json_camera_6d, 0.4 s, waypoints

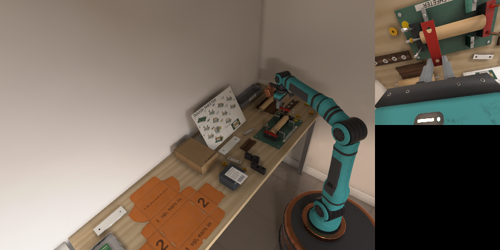R 650 -137 1747, 12 76 64, -69 53 -49, 23. Base. Camera 1269, -13 -75 -64
{"arm": {"position": [0.650, -0.137, 1.747], "rotation": [0.712, 0.385, -0.587, -0.692, 0.526, -0.494], "gripper": 0.023}, "base": [0.000, 0.000, 0.000]}

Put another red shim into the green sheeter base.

{"arm": {"position": [0.703, -0.156, 1.777], "rotation": [0.712, 0.382, -0.589, -0.690, 0.533, -0.489], "gripper": 0.015}, "base": [0.000, 0.000, 0.000]}
